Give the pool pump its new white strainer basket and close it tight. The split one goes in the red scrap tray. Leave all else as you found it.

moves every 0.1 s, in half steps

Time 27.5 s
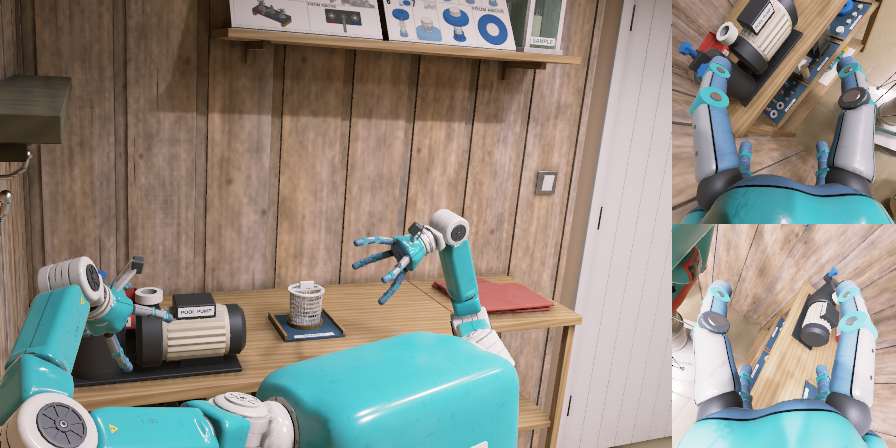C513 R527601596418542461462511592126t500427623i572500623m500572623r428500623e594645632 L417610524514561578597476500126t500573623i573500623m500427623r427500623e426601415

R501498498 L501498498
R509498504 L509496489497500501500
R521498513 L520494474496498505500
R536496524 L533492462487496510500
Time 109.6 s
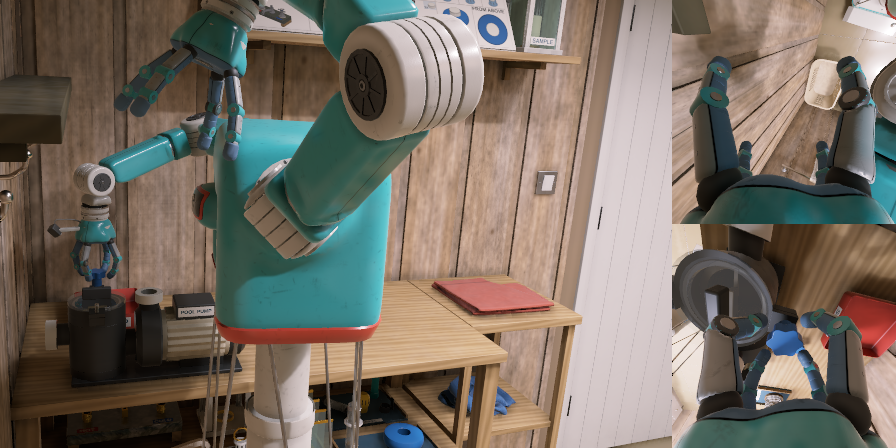C513 R371617616499600500517500599047t500470623i530500623m500531623r470500623e423540661 L457513437463591480527532591126t500573623i573500623m500427623r427500623e516495396

Rt500512500i488500500m500489500r512500500
Rt500505500i494500500r505500500
Rt500504500i499500500m500496501r504500500
Rt500505498i491500497m500493498r508500497
Rt500514494i479500490m500481491r520500490
Rt500519489i470500483m500473484r528500484
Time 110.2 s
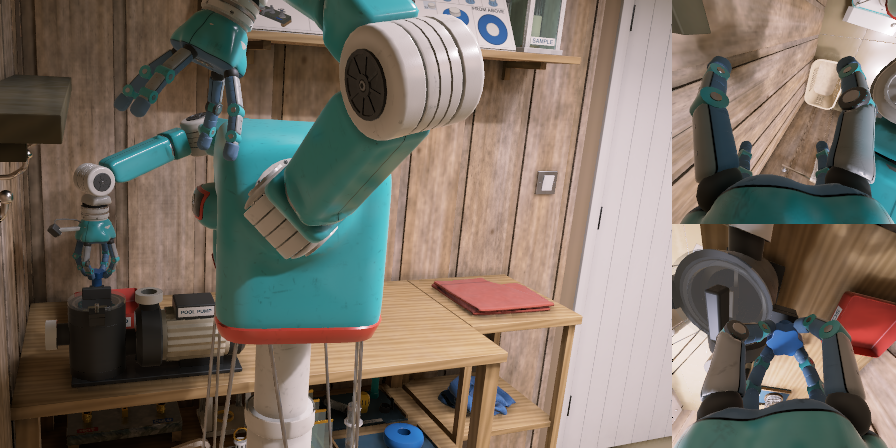C513 R371617616499600500517500599031t500479623i523500624m500523623r478500623e423540661 L457513437463591480527532591126t500573623i573500623m500427623r427500623e516495396

R502498501500488500500t500517491i474500486m500476487r525500487
R502498501500466500500t500515492i476500487m500478488r523500488
R502496501500438500500
R502496501500410500500i475500487
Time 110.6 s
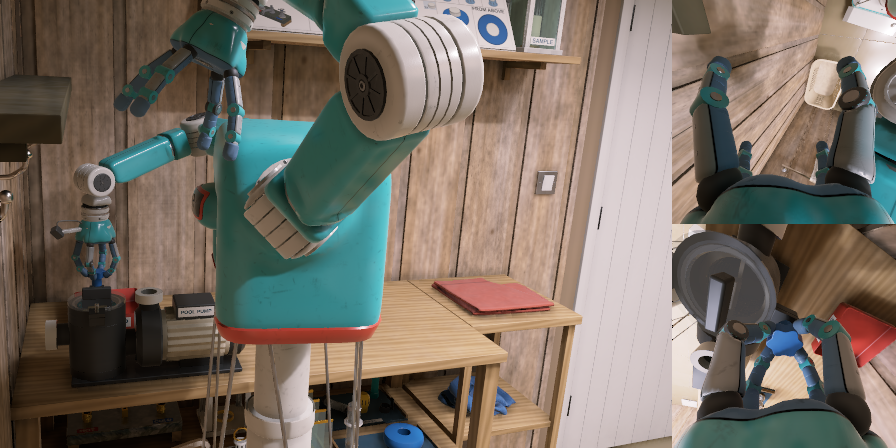C513 R371618616499600500492500600029t500480623i523500623m500523623r479500623e423540661 L457513437463591480527532591126t500573623i573500623m500427623r427500623e516495396

R500496500500396500500t500513493i478500489m500481490r520500490e498494499
R500496500498392499500m500480490
R500496500498390499500t500514493r521500489
R500496500498390499500t500513494i479500490m500481491r520500490
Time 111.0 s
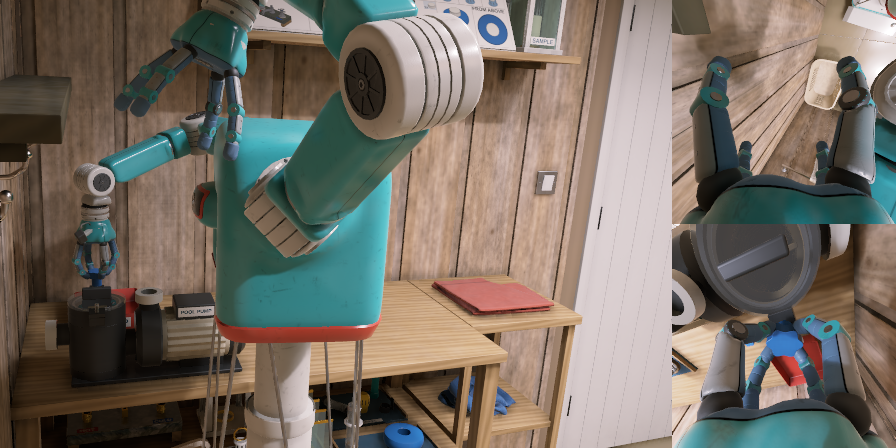C513 R371617616500600500423500564030t500479622i523500623m500523622r479500623e423540661 L457513437463591480527532591126t500573623i573500623m500427623r427500623e515495396

R500494500499390502500m500482491
R500494500499390502500
R498494499498390499500t500514493i478500489m500480490e494492498
R498494499498390499500t500516492i476500487m500478488r523500487
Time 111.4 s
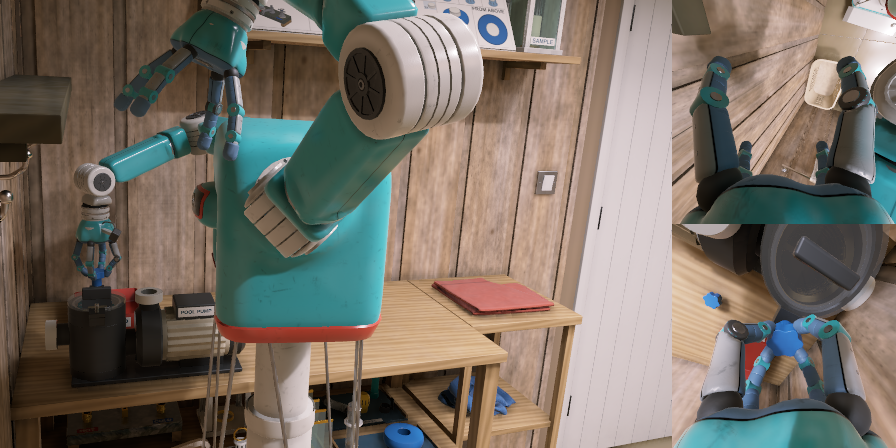C513 R371617616500600499401500487030t500479623i523500623m500523622r479500623e423539660 L457513438463591480527532591126t500573623i573500623m500427623r427500623e515495396

R499494497498390499500t500517491i473500485m500476487r525500486
R501494498500390500500t500518490i472500484m500475486r527500485
R501494498499388502500
R501492498497390501500m500474486
